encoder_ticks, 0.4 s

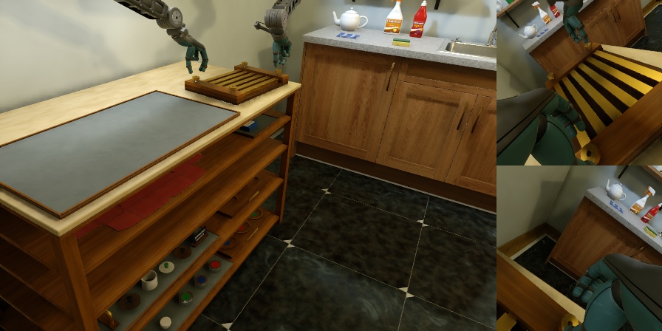R joints 43 39 -135 127 13 -110 -173, 97 -242 915, 1 0 -100, 41 -91 1, 42, tips 15 19 124, 24 75 126, 6 75 125, -10 40 66. L joints 5 65 -75 126 31 -27 -13, 162 138 915, -1 0 -100, -18 98 0, 42, tips 15 -18 125, 23 -75 125, 6 -75 125, -10 -40 66. Torso joints 581. Base. Camera -1090 826 1295, 68 -53 -50, -59 -80 5
2532,2487,509,3491,2197,797,82,42,15,19,124,24,75,126,6,75,125,-10,40,66,2105,2787,1200,3477,2395,1737,1901,42,15,-18,125,23,-75,125,6,-75,125,-10,-40,66,581,0,0,2048

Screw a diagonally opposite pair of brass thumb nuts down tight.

2532,2487,508,3492,2197,797,82,41,15,19,124,24,75,125,6,75,125,-10,40,66,1924,2747,1400,3477,2463,1689,1763,42,15,-18,125,24,-76,125,6,-75,125,-10,-40,66,581,0,0,2048
